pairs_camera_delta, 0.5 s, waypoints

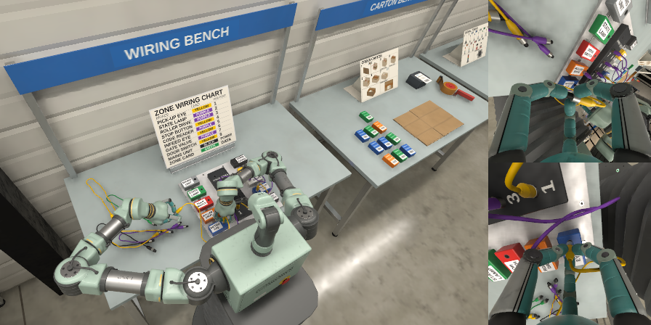R -90 255 1399, -10 64 76, -20 74 -64, 8, tips 0 -11 146, 10 7 146, -11 7 146. L -292 225 1314, 47 24 85, -12 -94 33, 13, tips 0 16 131, 11 -6 130, -13 -7 131. Base. Camera 1332, 9 -63 -77

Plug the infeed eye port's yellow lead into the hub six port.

R: position x=-1 y=+13 z=+15 grip=-8 thumb thumb_x=+0 thumb_y=+17 thumb_z=-9 index index_x=-19 index_y=-11 index_z=-12 middle middle_x=+20 middle_y=-12 middle_z=-14 | L: position x=+0 y=+0 z=+0 grip=-13 thumb thumb_x=+0 thumb_y=-10 thumb_z=-7 index index_x=-4 index_y=+3 index_z=-2 middle middle_x=+10 middle_y=+11 middle_z=-10 | base forward=+0 left=+0 turn_left=+0.0
